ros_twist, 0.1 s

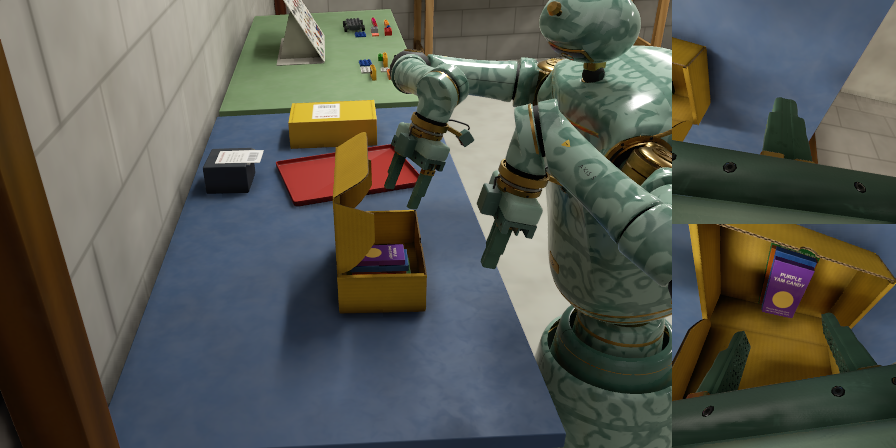R 476 10 178, 36 8 -93, -44 89 -10, 71. L 376 309 213, 26 0 -97, 0 100 0, 0. Base. Camera 600 1154 768, 0 -87 -50, -100 2 -5

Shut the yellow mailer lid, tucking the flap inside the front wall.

right_twist: {linear: {x: -0.021, y: -0.014, z: 0.156}, angular: {x: -0.13, y: -0.07, z: 0.67}}
right_gripper: {position: 0.071}
left_twist: {linear: {x: 0.000, y: 0.000, z: 0.000}, angular: {x: 0.00, y: 0.00, z: 0.00}}
left_gripper: {position: 0.000}
cmd_vel: {linear: {x: 0.000, y: 0.000}, angular: {z: 0.00}}
